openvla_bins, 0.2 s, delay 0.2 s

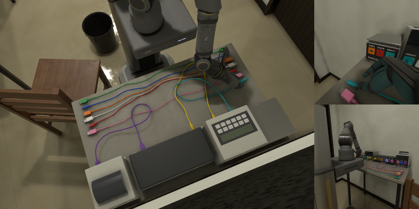R 349 -100 1015, 62 -6 78, 49 81 -32, 6, tips 13 26 104, 13 53 105, 6 37 63. Base. Camera 974, -5 -35 -94

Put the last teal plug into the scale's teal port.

130 130 136 128 128 128 20 128 128 128 128 128 128 128 128 128 128 128 128
